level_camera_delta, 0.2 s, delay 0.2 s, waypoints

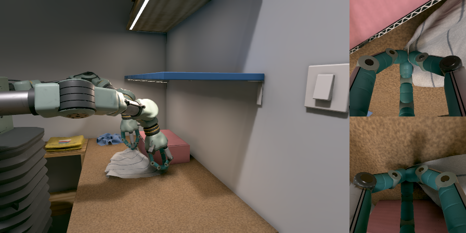R -40 347 827, 28 95 11, -80 17 58, 0, tips 0 -8 144, 6 0 141, -9 4 143. L -208 334 1038, 9 99 11, 31 8 -95, 1, tips 0 10 145, 9 -3 144, -3 -5 142. Base. Camera 385, 0 17 99, 100 -1 0

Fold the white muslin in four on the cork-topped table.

R517502502500499497509t500516491i481493487m523488484 L501495497500500502528t500512502i510491502m483493504 B500500500
